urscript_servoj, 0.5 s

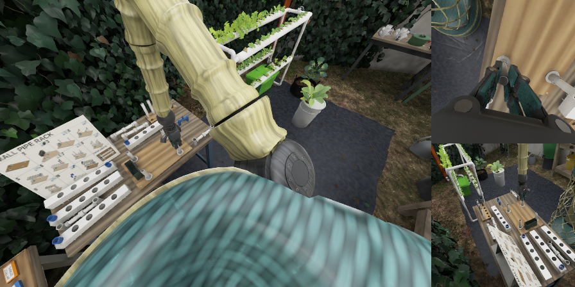R joints 124 11 -3 121 -44 -5 -50, 579 -302 115, 0 1 -100, 99 -12 0, 15. Torso joints 797. Base. Camera 94 -57 852, 33 -44 -83, -80 -60 0
servoj([2.1719, 0.1872, -0.0521, 2.1061, -0.7638, -0.0818, -0.8694])
rq_move(220)
set_torso([0.797])
set_base([0.000, 0.000, 0.0000])

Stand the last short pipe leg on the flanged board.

servoj([2.1191, 0.1715, -0.0587, 2.0793, -0.7621, -0.0474, -0.8631])
rq_move(254)
set_base([0.000, 0.000, -0.0003])
